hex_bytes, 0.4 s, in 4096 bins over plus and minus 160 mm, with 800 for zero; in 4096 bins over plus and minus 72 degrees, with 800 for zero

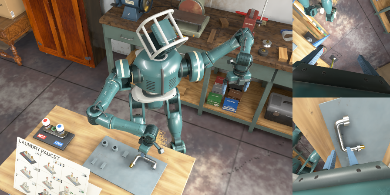R -19 1306 841, -17 98 10, -47 1 -88, 34. L 460 1059 1063, 0 100 0, 98 0 18, 110. Base. Camera 1384, -1 72 69, 100 1 0

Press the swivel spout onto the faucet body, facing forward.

80380881D8007FB803B2D800800800800800800000800800800
